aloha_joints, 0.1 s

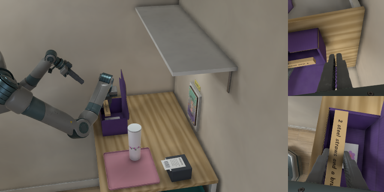R joints 43 9 -35 88 46 -96 152, 671 -2 1016, 13 40 -91, 94 -34 -1, 33. L joints 18 21 -7 128 29 -98 4, 614 239 1086, 63 -22 -75, 35 94 2, 4. Torso joints 900. Base. Camera -89 -1737 2200, 44 74 -51, 86 -51 0
[0.318, 0.366, -0.114, 2.230, 0.511, -1.707, 0.067, 0.03, 0.746, 0.154, -0.604, 1.531, 0.799, -1.679, 2.659, 0.26, 0.900, 0.000, 0.000, 0.000]

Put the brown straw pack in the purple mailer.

[0.317, 0.366, -0.114, 2.231, 0.511, -1.707, 0.067, 0.06, 0.752, 0.136, -0.611, 1.506, 0.784, -1.661, 2.657, 0.24, 0.900, 0.000, 0.000, 0.000]
